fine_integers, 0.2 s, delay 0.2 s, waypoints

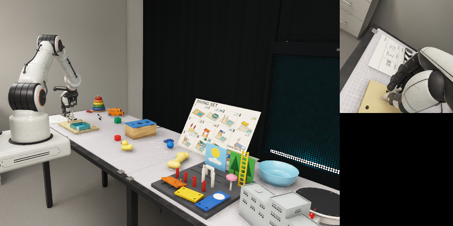R 483 628 82, 1 0 -100, 17 98 0, 4, tips 21 54 176, 34 77 178, 9 80 177, -14 59 85, -30 57 77. Base. Camera -280 -1204 587, 67 70 -25, 73 -68 3
48290,62789,8232,2744,31198,58,369,2145,5363,17636,3353,7675,17782,899,8048,17736,-1415,5946,8473,-3018,5740,7680,0,0,0

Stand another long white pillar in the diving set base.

48290,62789,7832,2775,31242,181,0,2158,5700,17538,3337,7542,17790,904,7830,17690,-1429,5954,8422,-3004,5740,7636,10,80,-8
